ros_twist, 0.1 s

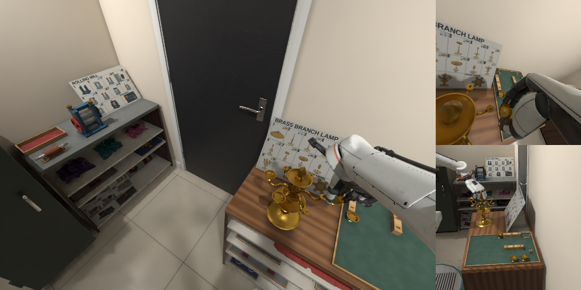R 527 51 1036, -1 4 -100, 78 -62 -3, 35, tips 21 37 176, 34 94 178, 9 93 178, -14 60 79, -31 60 72. Base. Camera 12 201 1591, 63 40 -66, 53 -85 0

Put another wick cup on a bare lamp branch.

twist: {linear: {x: 0.039, y: 0.048, z: -0.001}, angular: {x: -0.05, y: 0.08, z: 0.00}}
gripper: {position: 0.020}
thumb: {thumb_x: 0.000, thumb_y: 0.000, thumb_z: 0.000}
index: {index_x: 0.000, index_y: 0.000, index_z: 0.000}
middle: {middle_x: 0.000, middle_y: 0.000, middle_z: 0.000}
ring: {ring_x: 0.000, ring_y: 0.000, ring_z: 0.000}
little: {little_x: 0.000, little_y: 0.000, little_z: 0.000}
cmd_vel: {linear: {x: 0.000, y: 0.000}, angular: {z: 0.00}}
